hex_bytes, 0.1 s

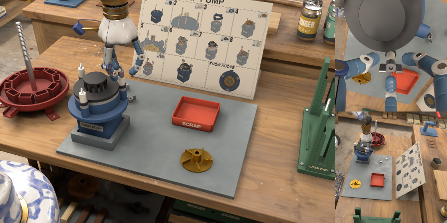R -114 519 828, 0 100 1, 47 -1 88, 38, tips 0 -28 147, 24 13 146, -23 13 147. Base. Camera 1530, 0 62 79, 100 -1 0

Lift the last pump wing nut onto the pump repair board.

8008008008017FF837D1580084980C7C07DA80D8407DA800800800800
